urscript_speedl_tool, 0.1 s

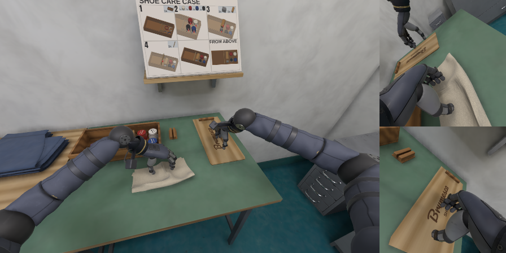R 148 464 504, 0 100 1, -20 -1 98, 60, tips 15 9 125, 21 84 126, 4 84 125, -13 85 122, -28 87 109. L -111 494 369, 1 100 0, -94 1 -34, 60, tips 15 -9 124, 21 -84 126, 4 -84 125, -12 -85 122, -28 -87 109. Base. Head -11 37. Camera 1323, 0 60 80, 100 0 0

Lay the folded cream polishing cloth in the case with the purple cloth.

speedl(in_tool([0.000, 0.000, 0.000, 0.00, 0.00, 0.00]), a=5) # right
rq_move(97) # right
set_thumb([0.000, 0.000, 0.000]) # right
set_index([0.000, 0.000, 0.000]) # right
set_middle([0.000, 0.000, 0.000]) # right
set_ring([0.000, 0.000, 0.000]) # right
set_little([0.000, 0.000, 0.000]) # right
speedl(in_tool([0.014, -0.003, 0.050, -0.08, -0.02, -0.02]), a=5) # left
rq_move(95) # left
set_thumb([0.000, 0.000, 0.000]) # left
set_index([0.000, 0.000, 0.000]) # left
set_middle([0.000, 0.000, 0.000]) # left
set_ring([0.000, 0.000, 0.000]) # left
set_little([0.000, 0.000, 0.000]) # left
set_base([0.000, 0.000, 0.00])
set_head([0.00, 0.00])
